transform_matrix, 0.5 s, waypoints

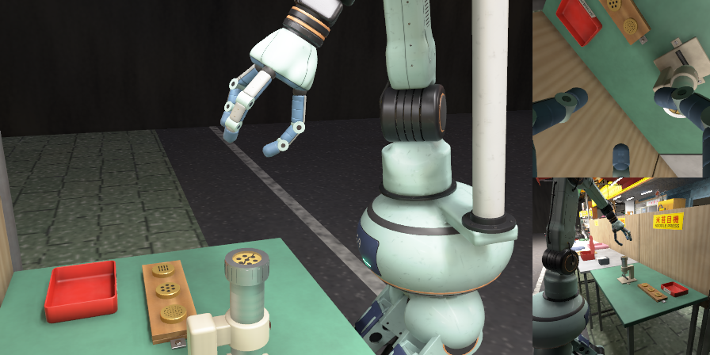R 345 317 356, 51 0 -86, -48 83 -28, 71, tips 0 -44 146, 38 22 147, -38 22 147. Base. Camera 371 971 498, -8 -95 -30, -100 8 1
matrix: -0.717 -0.481 0.505 0.345 -0.556 0.831 0.002 0.317 -0.421 -0.279 -0.863 0.356; gripper: 0.071; thumb: 0.000 -0.044 0.146; index: 0.038 0.022 0.147; middle: -0.038 0.022 0.147
base: 0.000 0.000 0.000

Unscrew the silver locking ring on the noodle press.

matrix: -0.926 -0.177 0.334 0.333 -0.097 0.966 0.241 0.402 -0.365 0.191 -0.911 0.322
